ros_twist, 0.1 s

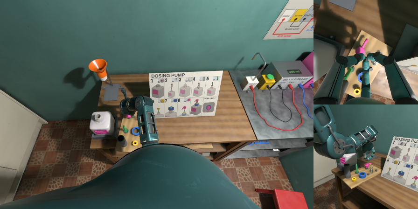R 509 227 112, 31 18 -93, 5 -98 -17, 8, tips 0 -12 152, 11 6 152, -11 6 152. Base. Head 8 58. Camera 98 10 878, 52 7 -85, 14 -99 0

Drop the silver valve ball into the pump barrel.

twist: {linear: {x: -0.099, y: 0.162, z: 0.120}, angular: {x: 0.19, y: -0.13, z: 0.07}}
gripper: {position: 0.000}
thumb: {thumb_x: 0.000, thumb_y: 0.000, thumb_z: 0.000}
index: {index_x: 0.000, index_y: 0.000, index_z: 0.000}
middle: {middle_x: 0.000, middle_y: 0.000, middle_z: 0.000}
cmd_vel: {linear: {x: 0.000, y: 0.000}, angular: {z: 0.00}}
head: {pan: 0.00, tilt: 0.00}
